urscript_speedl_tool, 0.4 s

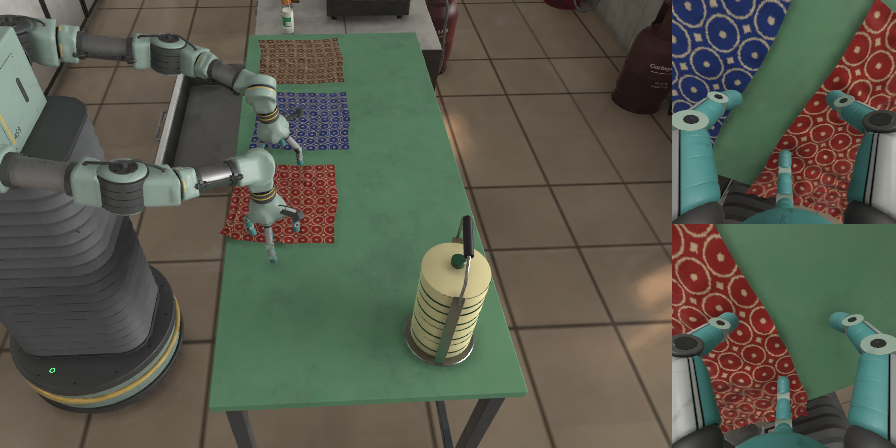R -147 1026 878, 9 100 -3, -83 5 -55, 111, tips 0 -64 147, 55 32 147, -55 31 147. L -147 1022 1191, 16 99 5, 88 -12 -46, 103, tips 0 60 147, 52 -30 147, -51 -28 147. Base. Camera 1847, 1 74 67, 100 -1 0

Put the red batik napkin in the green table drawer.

speedl(in_tool([-0.002, 0.015, 0.000, -0.08, -0.03, 0.04]), a=5) # right
rq_move(50) # right
set_thumb([0.000, 0.000, 0.000]) # right
set_index([0.000, 0.000, 0.000]) # right
set_middle([-0.001, 0.001, -0.002]) # right
speedl(in_tool([-0.015, -0.025, 0.001, 0.10, -0.06, 0.03]), a=5) # left
rq_move(63) # left
set_thumb([0.000, 0.000, 0.000]) # left
set_index([0.000, 0.000, 0.000]) # left
set_middle([-0.004, -0.006, 0.000]) # left
set_base([0.000, 0.000, 0.000])
